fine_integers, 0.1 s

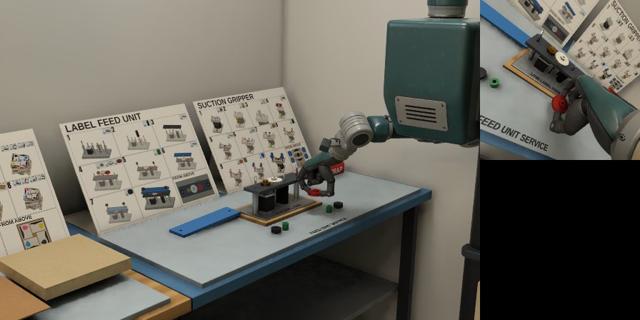R 443 -131 66, 1 0 -100, 100 0 1, 21, tips 17 22 106, 17 71 108, 6 45 63, -10 42 56, -22 41 51. Base. Camera -529 1175 597, 67 -70 -26, -72 -69 0
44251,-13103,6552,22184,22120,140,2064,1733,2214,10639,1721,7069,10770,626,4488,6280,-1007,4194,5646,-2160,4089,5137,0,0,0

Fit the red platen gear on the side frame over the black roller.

48088,-12826,10107,22186,22142,106,570,1741,2720,10501,1823,6365,10541,626,4491,6268,-972,4189,5619,-2134,4126,5099,-7,-2,0
